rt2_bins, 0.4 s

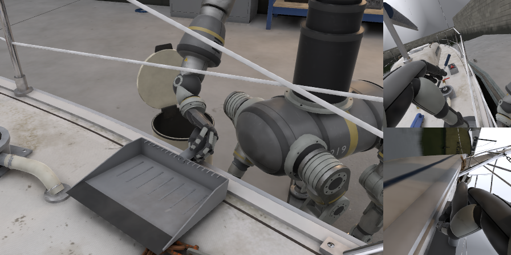R 493 105 23, 66 48 -58, -55 83 8, 1, tips 16 30 103, 18 41 104, 4 46 104, -10 51 101, -28 43 92. L 485 244 482, -6 -54 -84, -71 61 -35, 81, tips 13 10 103, 18 -89 104, 3 -89 105, -11 -90 102, -24 -88 86. Camera 796 717 527, -37 -77 -52, -90 43 0

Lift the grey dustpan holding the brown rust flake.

0 129 128 130 128 128 118 210 127 120 129 129 138 129 128 136 129 128 135 128 130 136 128 128 128 128 128 128 128 0 128 128 128 128 128 128 128 128 128 128 128 128 128 128 128
